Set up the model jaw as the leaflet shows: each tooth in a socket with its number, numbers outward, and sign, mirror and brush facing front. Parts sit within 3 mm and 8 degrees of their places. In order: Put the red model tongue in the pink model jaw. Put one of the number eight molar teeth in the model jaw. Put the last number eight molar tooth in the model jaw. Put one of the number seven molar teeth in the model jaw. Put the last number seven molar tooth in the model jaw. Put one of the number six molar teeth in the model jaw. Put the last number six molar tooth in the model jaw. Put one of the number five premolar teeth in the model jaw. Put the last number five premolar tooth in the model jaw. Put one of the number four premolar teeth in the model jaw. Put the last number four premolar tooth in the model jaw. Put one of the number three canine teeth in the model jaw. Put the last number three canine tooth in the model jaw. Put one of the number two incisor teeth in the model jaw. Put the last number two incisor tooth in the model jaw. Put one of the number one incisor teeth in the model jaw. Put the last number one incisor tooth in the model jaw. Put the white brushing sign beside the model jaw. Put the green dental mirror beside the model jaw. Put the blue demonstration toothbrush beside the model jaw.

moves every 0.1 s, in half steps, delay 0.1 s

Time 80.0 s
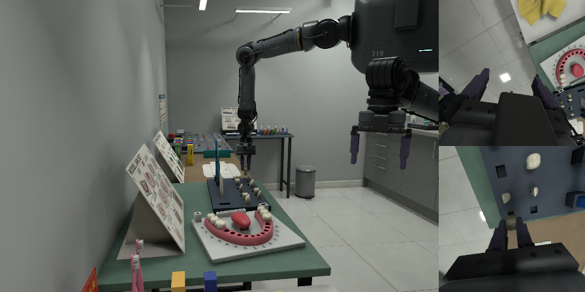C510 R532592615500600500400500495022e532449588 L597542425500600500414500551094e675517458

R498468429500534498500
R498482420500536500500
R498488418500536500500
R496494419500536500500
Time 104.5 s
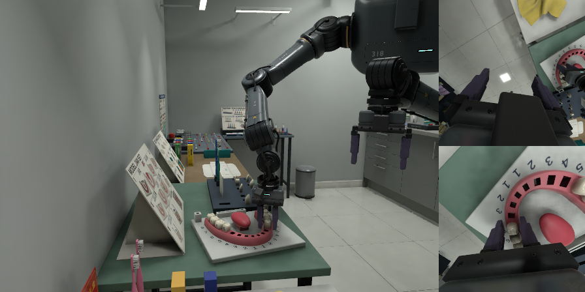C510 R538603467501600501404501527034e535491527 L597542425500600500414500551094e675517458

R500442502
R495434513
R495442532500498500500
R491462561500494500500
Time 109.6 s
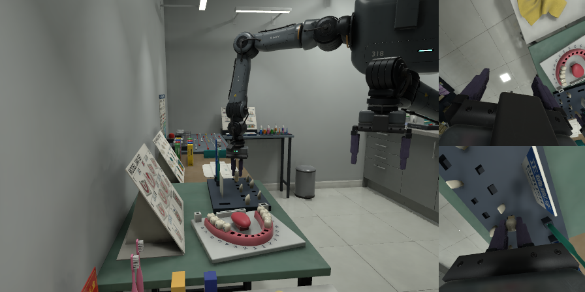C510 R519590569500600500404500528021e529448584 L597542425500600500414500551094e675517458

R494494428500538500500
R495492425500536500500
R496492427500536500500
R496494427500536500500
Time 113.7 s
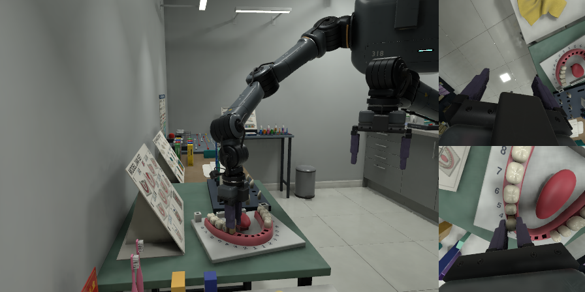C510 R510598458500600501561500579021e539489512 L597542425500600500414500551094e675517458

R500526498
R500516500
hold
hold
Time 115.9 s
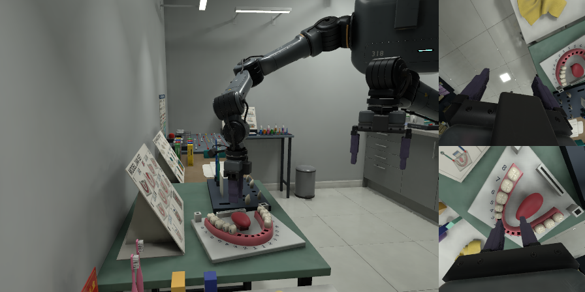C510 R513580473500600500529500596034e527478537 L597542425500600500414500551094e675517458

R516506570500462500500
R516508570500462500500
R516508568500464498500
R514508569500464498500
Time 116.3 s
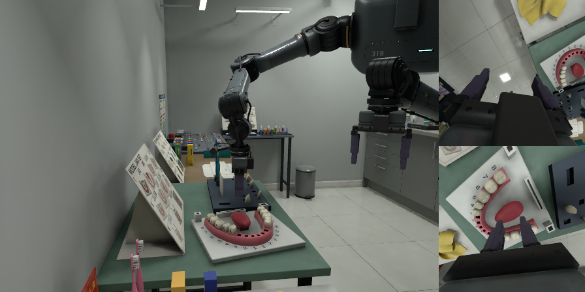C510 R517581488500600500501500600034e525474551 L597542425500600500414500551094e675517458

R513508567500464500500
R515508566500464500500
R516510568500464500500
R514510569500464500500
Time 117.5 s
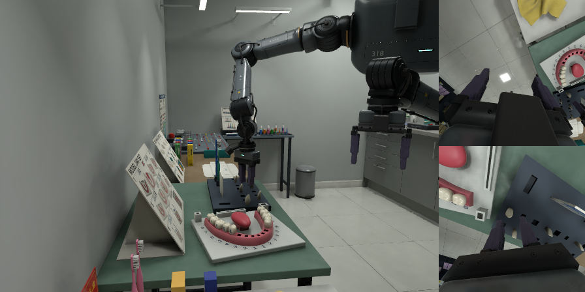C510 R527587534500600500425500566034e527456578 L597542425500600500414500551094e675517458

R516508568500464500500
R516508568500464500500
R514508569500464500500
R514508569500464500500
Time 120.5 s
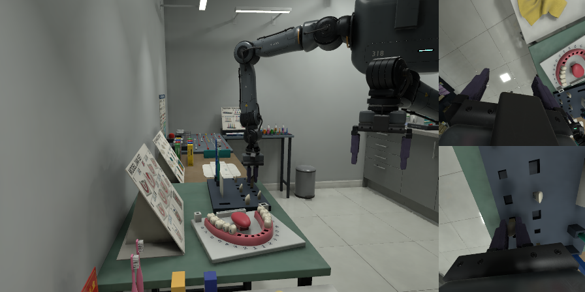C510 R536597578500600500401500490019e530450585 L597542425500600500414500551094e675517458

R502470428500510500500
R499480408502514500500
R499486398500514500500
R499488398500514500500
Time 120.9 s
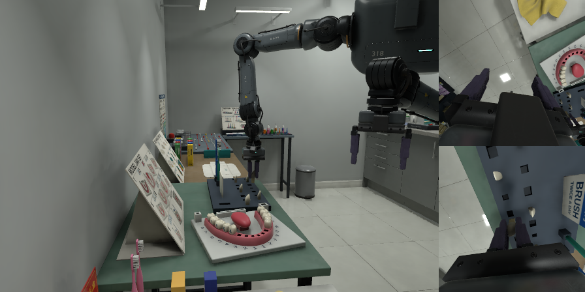C510 R536590561500600500400500498019e529449584 L597542425500600500414500551094e675517458

R500488400500514500500
R499488398500514500500
R499490398500514500500
R499490398500514500500e489540459
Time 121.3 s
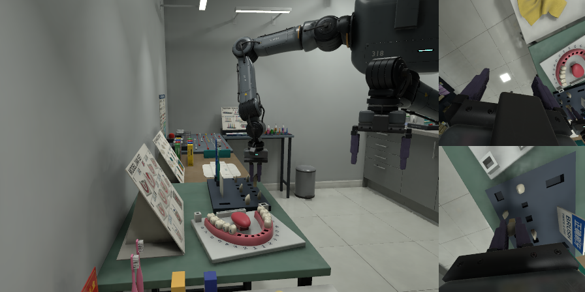C510 R536588538500600500400500509019e528456579 L597542425500600500414500551094e675517458

R497488398500514500500
R497486396500514500500
R500488400502516500500
R499488398502516500500
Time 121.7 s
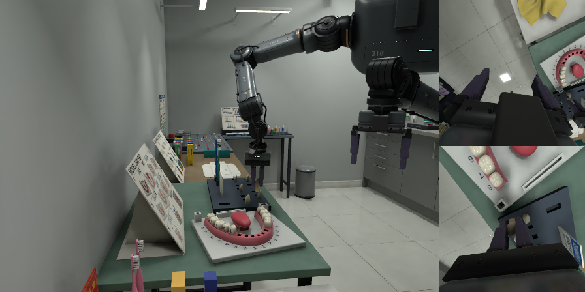C510 R536585515500600500402500520019e526466568 L597542425500600500414500551094e675517458

R499488398500514500500
R499488398500514500500
R500490400500514500500
R499488398500514500500
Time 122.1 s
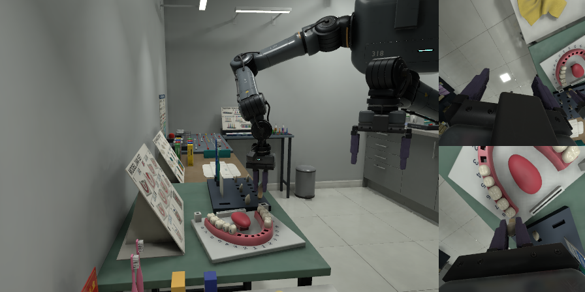C510 R535582492501600500405501532019e525475552 L597542425500600500414500551094e675517458

R499488398500514502500
R498490400500514502500
R500496412500512500500
R500508426500510500500
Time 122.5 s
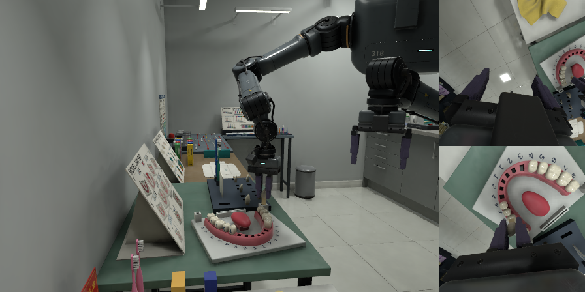C510 R535580469500600500409500542019e528481534 L597542425500600500414500550094e675517458

R500532455
R500554482498502500500
R500562498
R500558502
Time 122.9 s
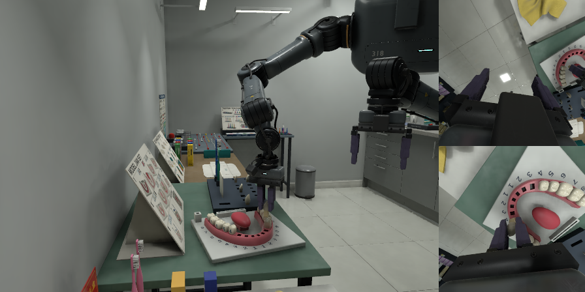C510 R535588461501600500411500545019e532486526 L597542425500600500414500551094e675517458

R500534500
R500510500
hold
R498500502
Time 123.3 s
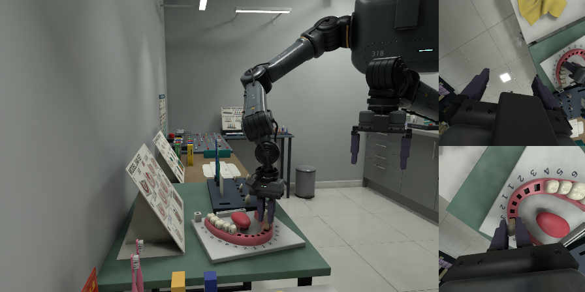C510 R535595461500600499411500545019e534488525 L597542425500600500414500551094e675517458

hold
hold
R500504500
R502512502
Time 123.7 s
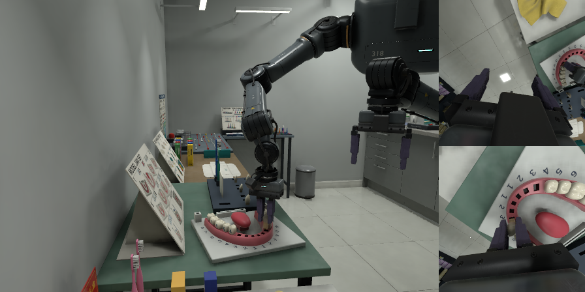C510 R535595461500600499411500545019e534488525 L597542425500600500414500550094e675517458

R502520502
R500524502
R500528500
R500528500
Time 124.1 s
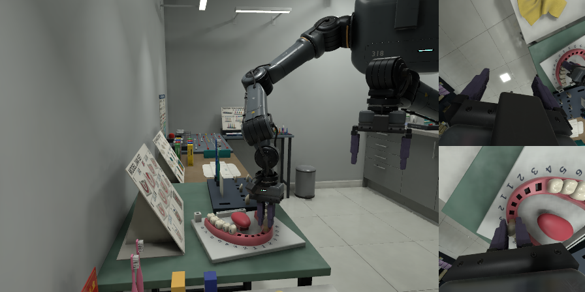C510 R535599461500600499411501545019e536490524 L597542425500600500414500551094e675517458

R500518502
hold
hold
hold
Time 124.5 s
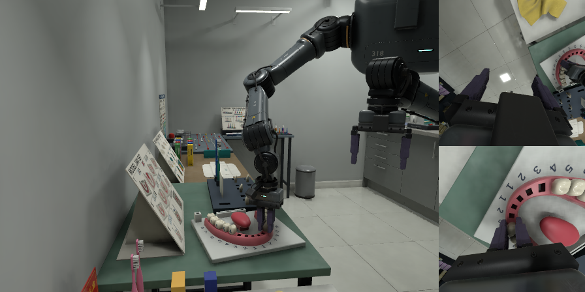C510 R535602461500600499411501545019e536491523 L597542425500600500414500551094e675517458

R500502502502500500514
R500502502502500500513
hold
hold
hold
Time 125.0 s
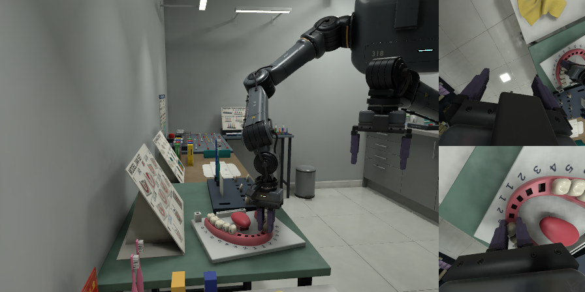C510 R535602462501600500411501545033e536491523 L597542425500600500414500551094e675517458

hold
hold
hold
R500472498
R500446500
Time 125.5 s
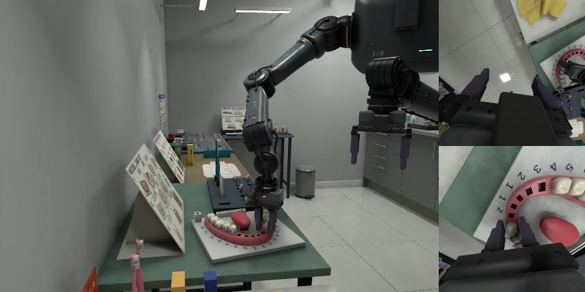C510 R535602462501600500411500545032e536490524 L597542425500600500414500551094e675517458

R498436509500498502500
R505440521500494500500
R512458544500488500500
R514480571500484500500
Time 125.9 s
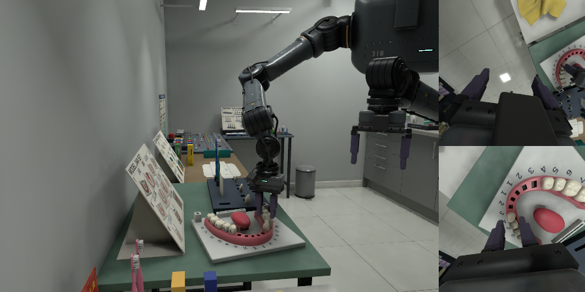C510 R536588465500600500409500542032e530484532 L597542425500600500414500551094e675517458

R512500590502480500500
R505508595502478500500e483472571
R495510595500476498500e486466573
R487510597500476498500
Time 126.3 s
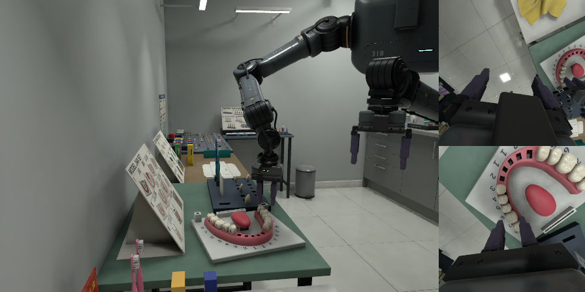C510 R538588484500600500404500527032e526478548 L597542425500600500414500551094e675517458

R481510597500478500500
R479510595500478500500
R474510594500478500500
R472510593500478500500
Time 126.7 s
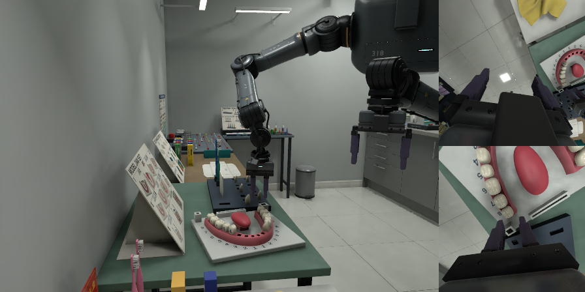C510 R534590506500600500400500509032e526470563 L597542425500600500414500550094e675517458

R474510592500478500500
R475514588500478500500
R481520568500484500500
R486524546500490500500
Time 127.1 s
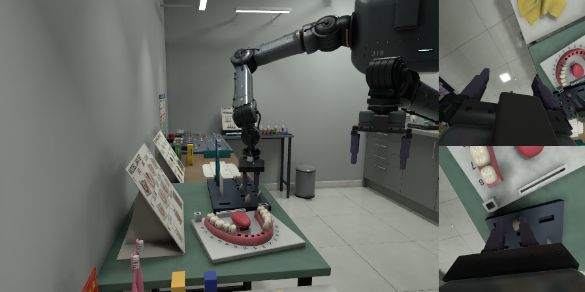C510 R528593526499600501400499493032e527464572 L597542425500600500414500551094e675517458

R493518522500494500500
hold
hold
hold
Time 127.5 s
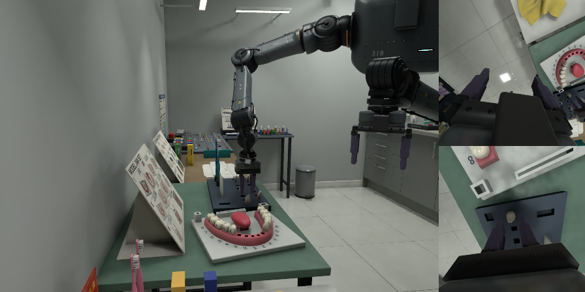C510 R527596530500600500401500489032e527464573 L597542425500600500414500551094e675517458

R502520498
R502540498
R504542499500500498500
R502530500500500498468
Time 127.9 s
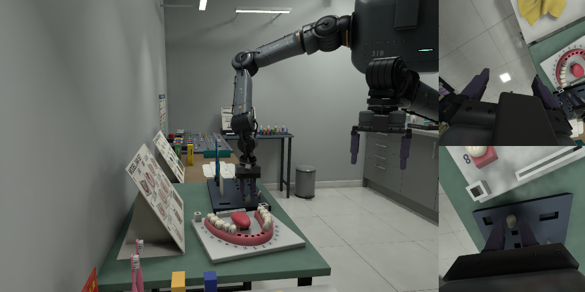C510 R527603530500600500401500489032e527469570 L597542425500600500414500550094e675517458

R500518500
hold
hold
hold
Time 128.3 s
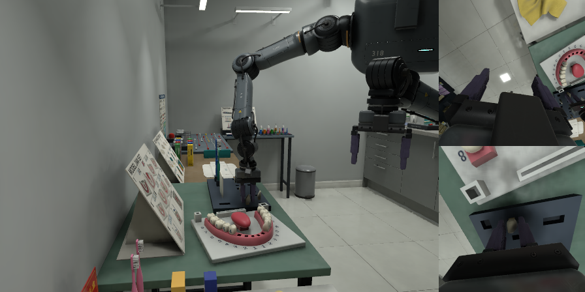C510 R527605530500600500401500489020e528471569 L597542425500600500414500551094e675517458

hold
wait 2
R500468500
R500440498500502500500
R499442486500512500500
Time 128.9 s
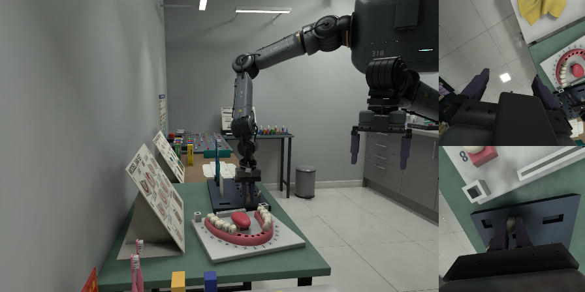C510 R527600530500600500401500489019e527466572 L597542425500600500414500550094e675517458

R500458471500524500500
R501474459500532500500
R498484455502534500500
R500490453502536500500
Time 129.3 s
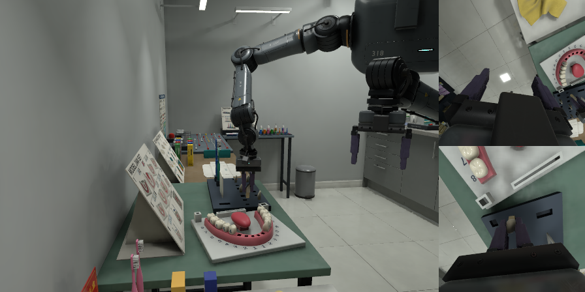C510 R527592523500600500400500509019e526465571 L597542425500600500414500551094e675517458

R501492451500536500500
R500494453500536500500
R500494453500536500500
R499494451500534500500
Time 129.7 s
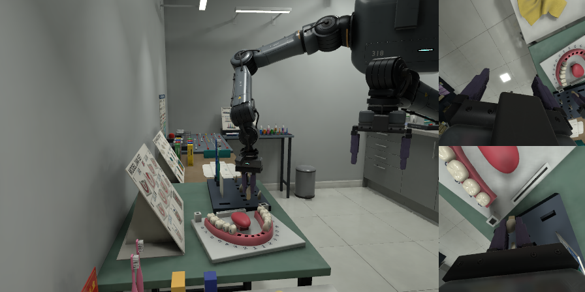C510 R527590513500600501407500536019e526469565 L597542425500600500414500551094e675517458

R500494453500534500500
R500494453500536500500e497514470
R500494453500536500500e497512468
R498494453500536502500
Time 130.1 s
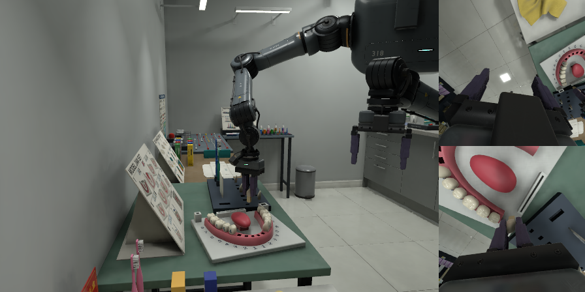C510 R527589502501600500420500560019e525473559 L597542425500600500414500551094e675517458

R498494453500536500500
R500492453500534500500
R498492453500534500500
R495494452500536500500
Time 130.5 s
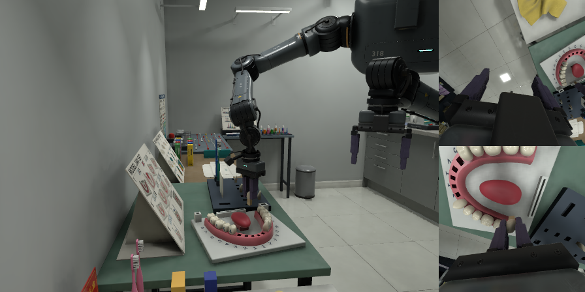C510 R526587491500600500440500580019e526476552 L597542425500600500414500551094e675517458

R495494452500536500500
R494494454500536500500
R492494455500536500500
R491494453500536502500
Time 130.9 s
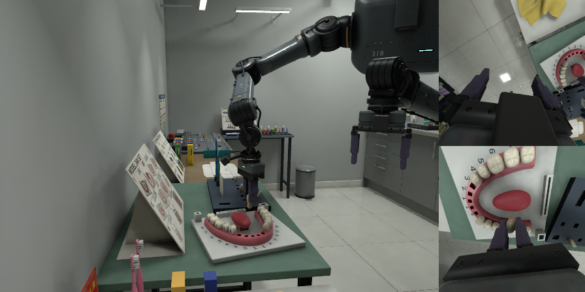C510 R525586481501600500465500594019e527480544 L597542425500600500414500551094e675517458

R489494453500534502500
R488494456500534500500
R486494456500536500500
R482494455500536500500
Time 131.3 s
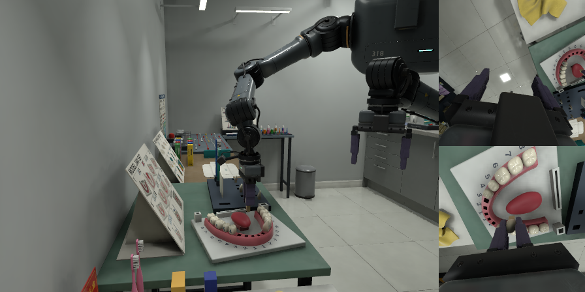C510 R522584471500600500492500600019e529483535 L597542425500600500414500551094e675517458

R482496455500536500500
R480502457500536500500
R480508459500534502500
R483520463500534502500
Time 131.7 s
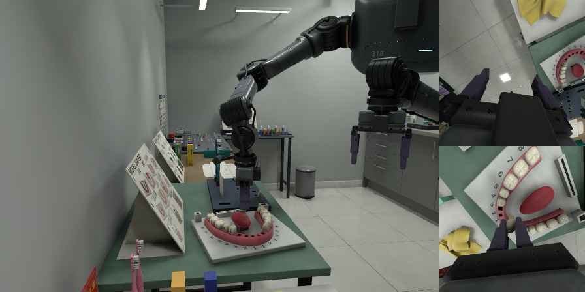C510 R518584461501600500520500598019e532485525 L597542425500600500414500551094e675517458

R487530468500534500500
R492542481498528500500
R494546493498520502500
R498530498500510502500
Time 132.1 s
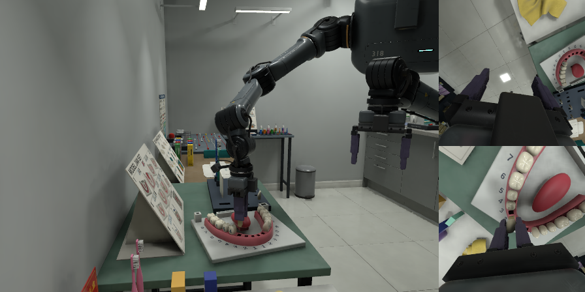C510 R515592455500600500542500591019e537489516 L597542425500600500414500550094e675517458

R500508498
R498500498500500500500
hold
hold
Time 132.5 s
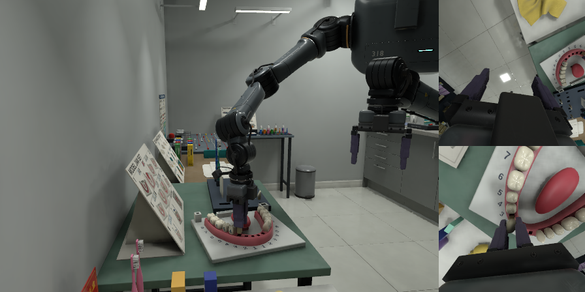C510 R515595455500600500545500590019e538490515 L597542425500600500414500551094e675517458

R500504500
R498510500
R500518502
R500524500
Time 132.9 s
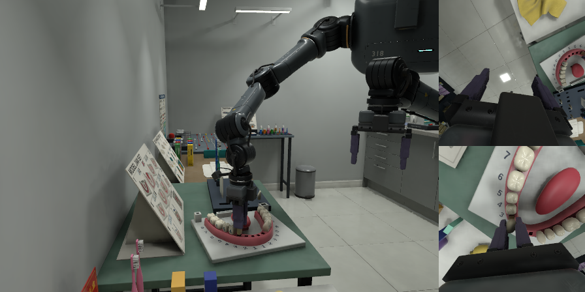C510 R515596455500600500545500590019e539490514 L597542425500600500414500551094e675517458

R500528500
R500526500
R500516500
hold
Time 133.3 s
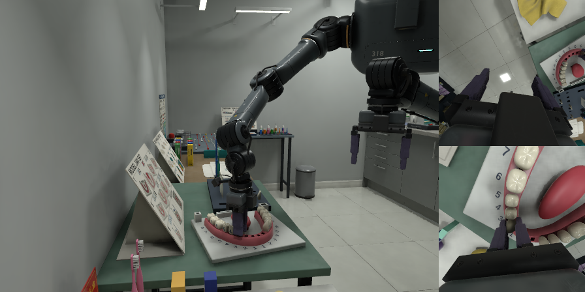C510 R515602455500600500544500590019e542492511 L597542425500600500414500550094e675517458

R500500500
hold
R502500500500500500514
R500500500500500500513
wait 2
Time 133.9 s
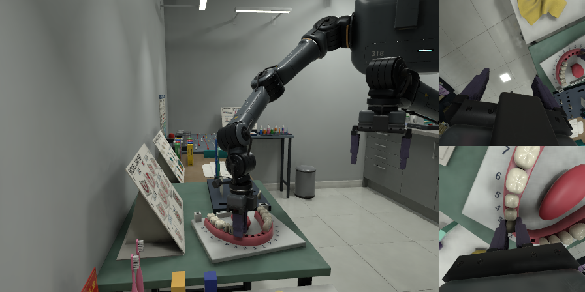C510 R515602455500600500544500590019e542492511 L597542425500600500414500551094e675517458

hold
hold
hold
hold
R500472500
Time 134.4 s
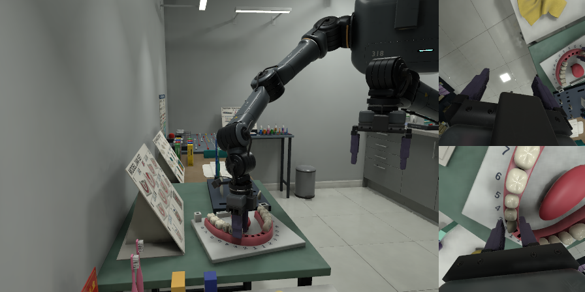C510 R515602455500600500544500590032e542492511 L597542425500600500414500551094e675517458

R500442502500496500500
R498420509500482500500
R502410516500470498497
R505412532500466498500
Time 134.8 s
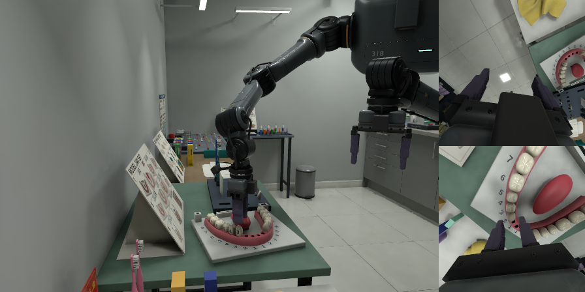C510 R515586457500600499533501594032e533486521 L597542425500600500414500551094e675517458

R507422550502466500500
R508446572502464500500
R511470586502464498500
R513492593502464498500
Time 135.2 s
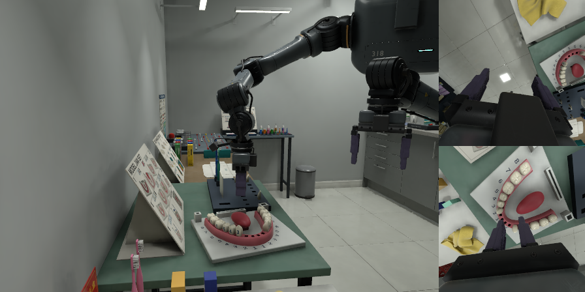C510 R517573471499600500506500600029e526478539 L597542425500600500414500551094e675517458

R512506596500464498500
R512514598500464498500
R512514598502464500500
R511514594500466500500
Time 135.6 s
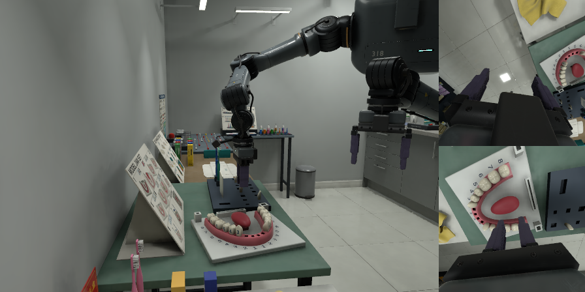C510 R520575493500600500478500598029e525472558 L597542425500600500414500551094e675517458

R511516594500466498500
R512516596500464498500
R511514594500464500500
R511514594500466500500
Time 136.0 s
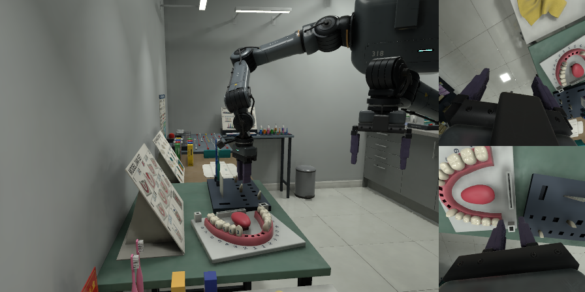C510 R522578514500600500452500588029e526462572 L597542425500600500414500551094e675517458

R512516596500466500500
R512516596500464500500
R511514594500464500500
R511514594500466500500
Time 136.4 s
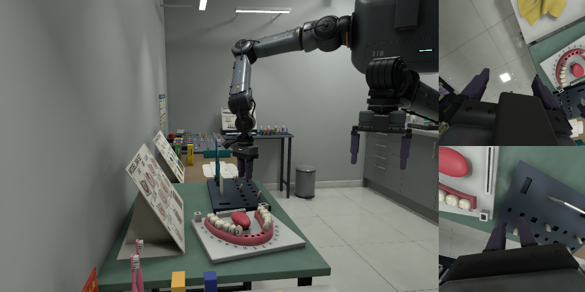C510 R525582535500600500430500572029e528452580 L597542425500600500414500551094e675517458

R511514594500466500500
R512514596500464500500
R512514596500464500500
R512514596500466500500
